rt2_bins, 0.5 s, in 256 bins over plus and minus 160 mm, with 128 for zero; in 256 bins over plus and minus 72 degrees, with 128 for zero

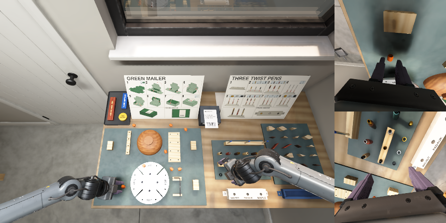R 219 -299 990, 0 0 -100, -86 -51 0, 94. L 143 248 914, -5 -34 -94, 99 -12 -1, 30. Base. Head 0 69. Camera 216 0 1813, 36 0 -93, 0 -100 0

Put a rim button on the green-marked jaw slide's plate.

0 128 128 128 128 128 128 0 128 130 106 128 127 128 175 128 128 128 128 128
